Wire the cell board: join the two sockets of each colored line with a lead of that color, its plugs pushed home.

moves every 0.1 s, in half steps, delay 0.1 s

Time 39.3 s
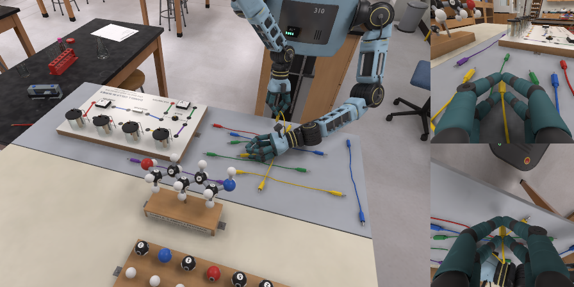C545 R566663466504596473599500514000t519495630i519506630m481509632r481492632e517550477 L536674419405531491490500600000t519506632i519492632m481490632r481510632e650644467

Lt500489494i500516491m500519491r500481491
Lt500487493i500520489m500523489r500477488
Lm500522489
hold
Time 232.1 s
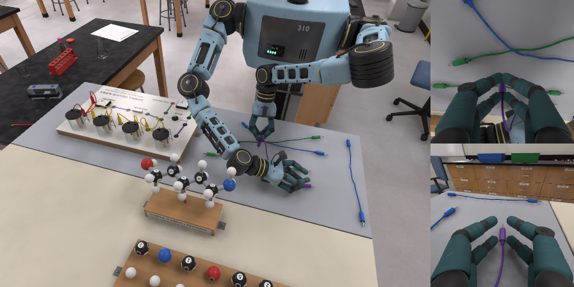C545 R574672385595531495495500400012t519486631i519514630m481514631r481486630e484626448 L544664430496596472599500486000t519505630i519495630m481492631r481509631e596576399

Ri500501501r500499501
R501508502
hold
Rt500505500i500495500m500495500r500505500
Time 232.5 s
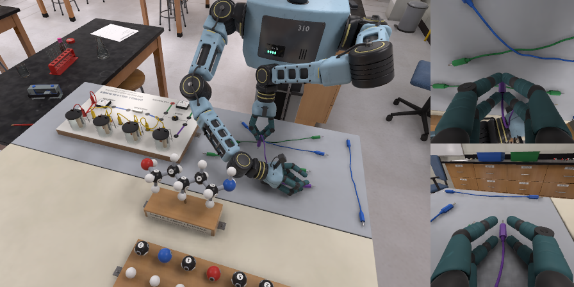C545 R574675385595531495495500400013t519485631i519515631m481514631r481485631e486628449 L544664429496596472599500486000t519505630i519495630m481492631r481509631e596576399

hold
Rt500505500i500495500m500495500r500506500
Rt500505500i500495500m500494500r500506500
Rt500505500i500495500m500494500r500506500
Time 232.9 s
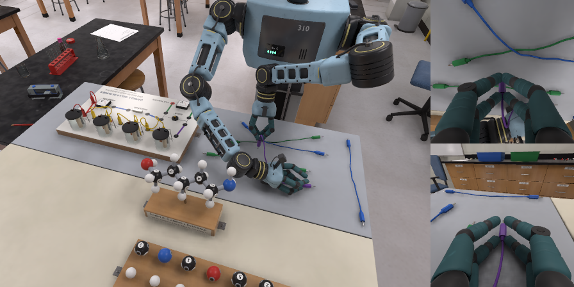C545 R574675385595531495495500400003t519491631i519510631m481511631r481489632e486628449 L544664430496596472599500486000t519505630i519495630m481492631r481509631e596576399

Rt500505500i500495500m500494500r500507500
Rt500502498i500496498m500494497r500507497
Rt500509496i500487494m500485493r500516493
Rt500513493i500480489m500478488r500523488
Rt500514493i500480489m500477488r500524487
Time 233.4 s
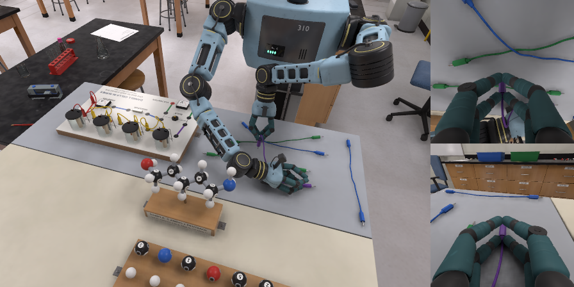C545 R574675385595531495495500400000t519495631i519506631m481508632r481491632e486628449 L544664430496596472599500486000t519505630i519495630m481492631r481509631e596576399

Rt500513494r500523488
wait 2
R501492502
R498480501
R492456503 L510498500
R481432504 L522496499
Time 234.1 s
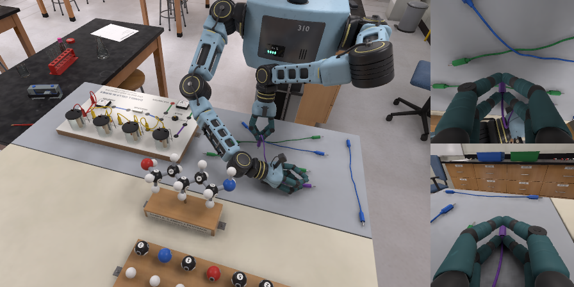C545 R574674385595531495495500400000t519496631i519506631m481508632r481491632e486628449 L544664429496596472599500486000t519505630i519495630m481492631r481509631e596576399

R459404508e433456507 L541494495
R438384511e418442513 L560490491500498500500
R423368514e410432519 L573490484
R416358517500494500500e415428523 L580490481
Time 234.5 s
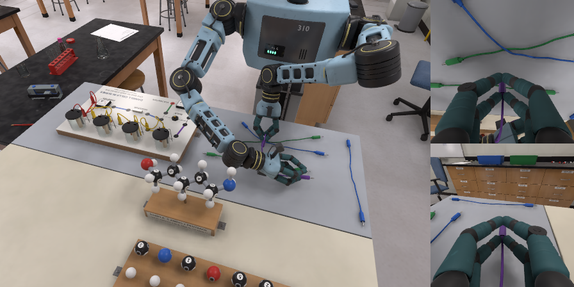C545 R569661385595531494494500400000t519496631i519506631m481508632r481491632e476622450 L549663428496596472599500486000t519505630i519495630m481492631r481509631e601574397

R417352522500488500500e427428522 L577492473499496498500
R422348525500480497500e443428514 L570494466
R428354531502466499500 L559496459499494498500
R434366531500450500500 L549496449
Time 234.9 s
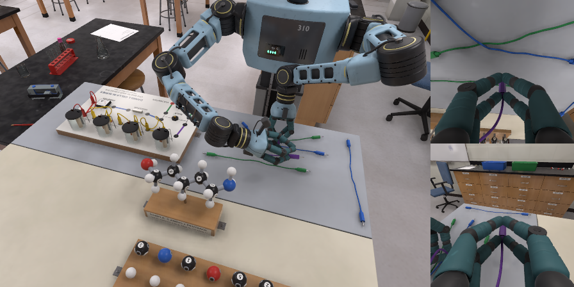C545 R555639388595532498498499400000t519496631i519506631m481508632r481491632e463610454 L561662424496596472599500488000t519505630i519495630m481492631r481509631e612571395

R442390533498430504500 L541496440499492498500
R448416531497416510500e563458424 L530494436497492500500
R457444526493408518500 L519490439498490501500
R464466522487406527500 L511484444498490501500
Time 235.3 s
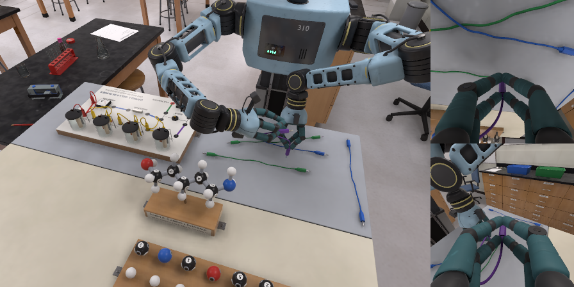C545 R545620393590534527529499404000t519496631i519506631m481508632r481491632e464601448 L568661415497596472600500491000t519505630i519495630m481492631r481509631e623569395

R472482516476410535500e607430416 L504474455498490501500
R476490511465416540500e594422438 L500466463497490500500
R476492508453424544500e572420457 L497458470497492500500e513474511
R475494503442430545500e547410473 L497454475499490498500
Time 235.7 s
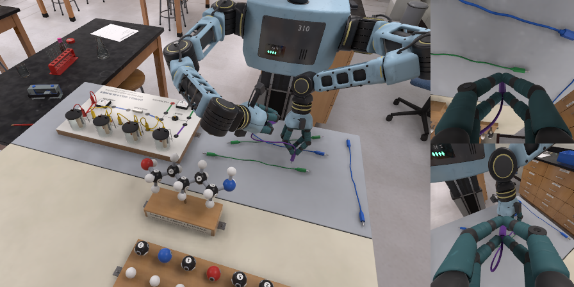C545 R539617396561551560571499429000t519496631i519506631m481508632r481491632e479592436 L569658407498596471600501496000t519505630i519495630m481492631r481509631e629566396

R471500501432434543500e515408494 L495446479499490498500
R467506499427438539500e488416511 L494440482499490498500
R463516497422442533500 L497432485497490500500
R461522494419446528500 L498424487498490501500
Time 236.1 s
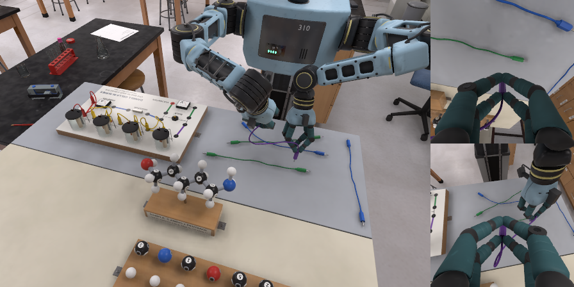C545 R534618396524582553592499460000t519496631i519506631m481508632r481491632e483578434 L569650403501596471600500502000t519505630i519495630m481492631r481509631e632561397

R457528492414450521500 L499420488498490501500
R454530489412452515500 L501416487497490500500
R454532489414454508500 L499418488497490500500
R458530486420458502500 L500422490499490498500
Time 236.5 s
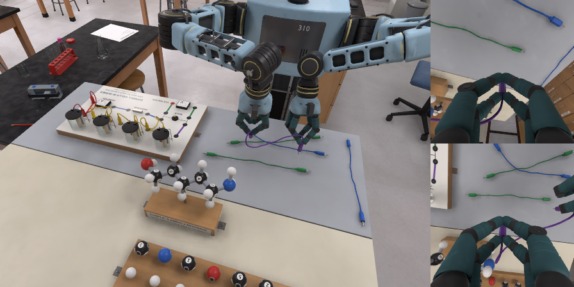C545 R527623394502599514599500488000t519496631i519506631m481508632r481491632e472573440 L569638400502595470600500507000t519505630i519495630m481492631r481509631e636556400

R466524490434464499500 L500436493
R475518493450474497500 L501452494500494500500
R486510498470484497500
R496504501484492499500 L502486499
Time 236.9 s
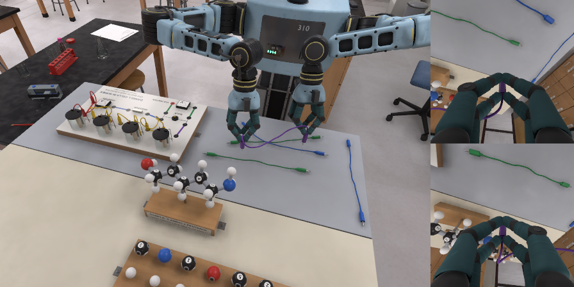C545 R521627391502597475600500509000t519496631i519506631m481508632r481491632e459575451 L568627399503595470599500511000t519505630i519495630m481492631r481509631e639553402

hold
hold
R501500502
hold
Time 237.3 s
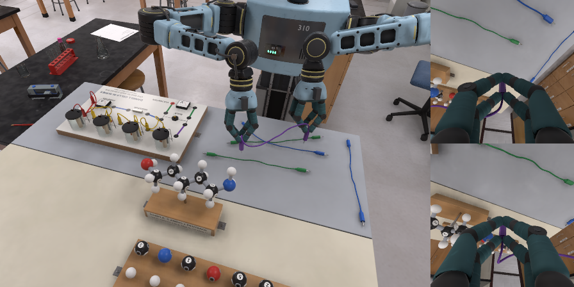C545 R520628390504595469599500512000t519496631i519506631m481508632r481491632e457576454 L568625398503595470599500512000t519505630i519495630m481492631r481509631e639552403

B500500499
B498496492
B495491477
L498498504 B492484461
L493496508499500498500 B489479447
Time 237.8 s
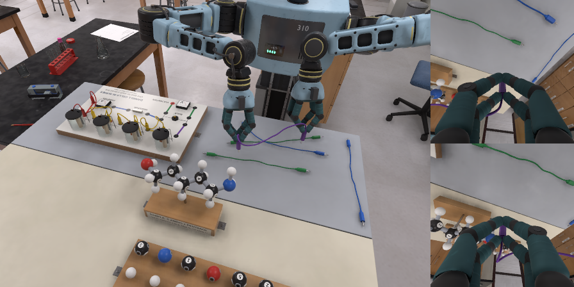C545 R517628392502595469600500509000t519496631i519506631m481508632r481491632e455576458 L565625399502595470600501509000t519505630i519495630m481492631r481509631e635552402

B486475437
B484473431
B484472430
B485473433
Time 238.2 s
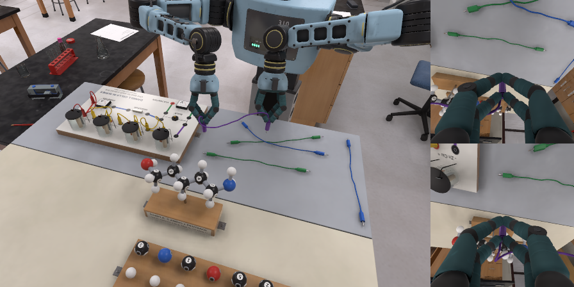C545 R490628413497595469600500491000t519496631i519506631m481508632r481491632e442576489 L539625411497595469600500491000t519505630i519495630m481492631r481509631e609552401

B487476440
B490481451
B493487464
B496493480
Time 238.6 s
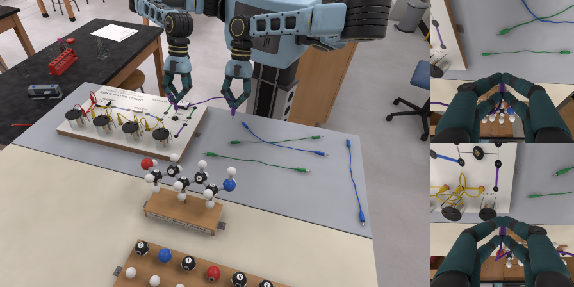C545 R469628439492595469596500474000t519496631i519506631m481508632r481491632e435576521 L517625428492595470596500474000t519505630i519495630m481492631r481509631e584552405

hold
hold
hold
hold
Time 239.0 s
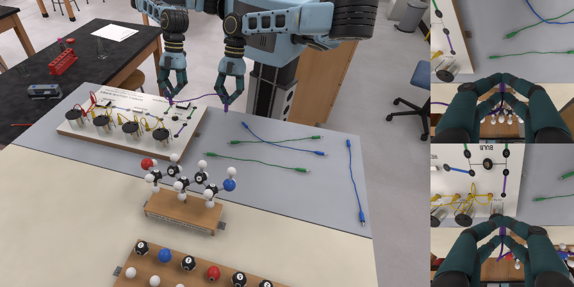C545 R466628443491595470595500470000t519496631i519506631m481508632r481491632e435576527 L513625431491595471596500470000t519505630i519495630m481492631r481509631e579552406

R499498506500500500500
hold
hold
hold
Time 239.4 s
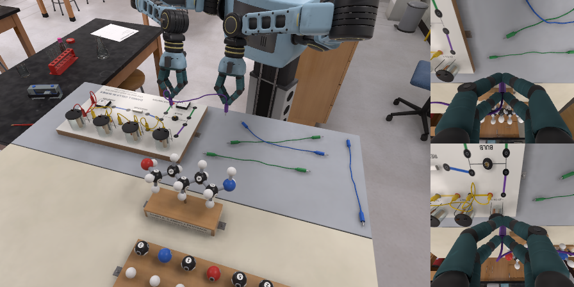C545 R466628443491595470596500470000t519496631i519506631m481508632r481491632e435576527 L513625431491595470596500470000t519505630i519495630m481492631r481509631e579552406

R503518500 L492512503
R504542502 L483524507
R505582504 L474534512
R504612502 L471538511
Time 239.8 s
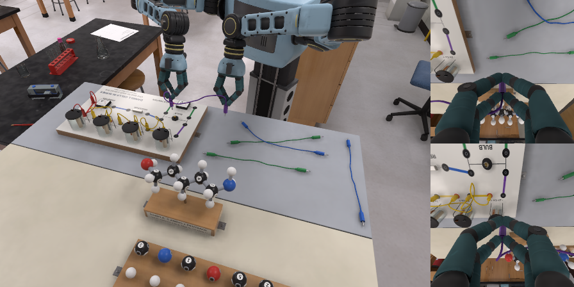C545 R466630443491595470596500470000t519496631i519506631m481508632r481491632e435577527 L512627431491595471596500471000t519505630i519495630m481492631r481509631e577553406

R504624502 L477530509
R507620502e503546488
R507594502e504540489
R505566504e502524493
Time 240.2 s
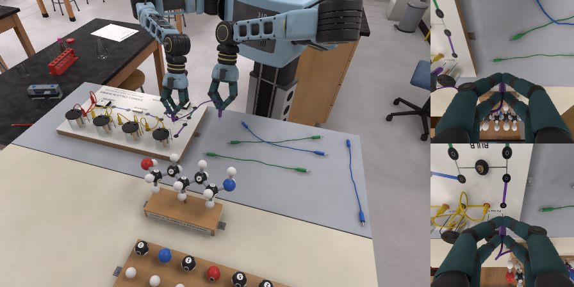C545 R466648443491595471595500470000t519496631i519506631m481508632r481491632e435585525 L508632432491595470596500470000t519505630i519495630m481492631r481509631e572554406

R504536502e502516496
R502518503
R501506502
hold
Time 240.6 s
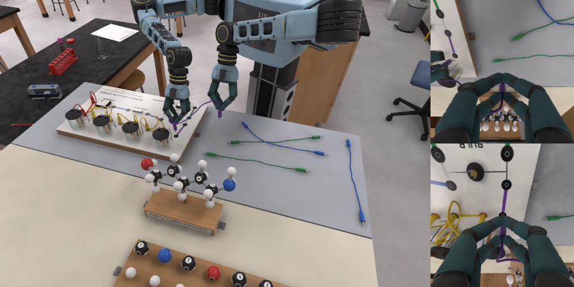C545 R467657443491595470596500470000t519496631i519506631m481508632r481491632e435588525 L508632433491595471596500470000t519505630i519495630m481492631r481509631e572554406

hold
hold
R503506500504500505500
R503512500508500507500
R504518499
